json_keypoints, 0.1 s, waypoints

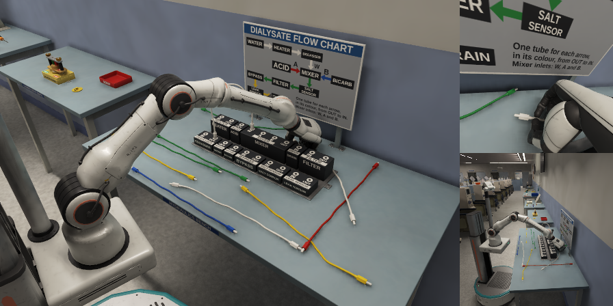R 881 55 -2, 8 34 -94, 95 -30 -3, 0, tips 25 53 155, 26 79 157, 9 61 105, -14 57 93, -30 56 84. Base. Camera -1 -829 836, 44 69 -57, 83 -56 -5
{"arm": {"points": [871.7, 14.9, 110.2, 871.3, 58.2, -2.1, 890.4, 52.2, -2.7], "thumb": [24.7, 53.0, 154.5], "index": [26.0, 78.9, 156.7], "middle": [8.8, 61.3, 105.1], "ring": [-13.9, 57.2, 93.5], "little": [-30.4, 55.7, 84.3]}, "base": [0.0, 0.0, 0.000]}

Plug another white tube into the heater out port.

{"arm": {"points": [871.3, 15.3, 106.9, 870.3, 58.9, -5.4, 889.6, 52.8, -6.1], "thumb": [24.7, 57.0, 154.5], "index": [27.0, 73.9, 156.7], "middle": [8.6, 61.6, 105.5], "ring": [-14.0, 57.2, 92.7], "little": [-30.0, 55.7, 84.3]}, "base": [0.1, -0.4, 0.000]}
